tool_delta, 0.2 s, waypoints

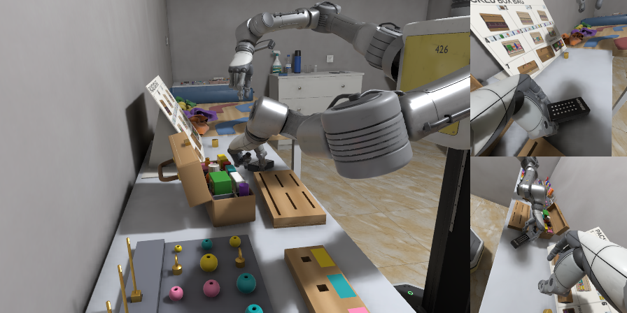R 26 152 1138, 1 100 0, -37 0 -93, 30, tips 13 19 134, 16 83 136, 7 47 80, -11 44 71. L 42 328 916, 26 90 36, 83 -2 -56, 22, tips 14 -23 134, 16 -75 135, 7 -47 75, -11 -44 67. Base. Camera 354, -1 31 95, 100 3 0

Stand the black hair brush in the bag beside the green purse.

R500500500500500500501t500500500i500500500m500500500r500500500 L514501486500500500485t500495499i501504500m500500500r500500500 B500500500
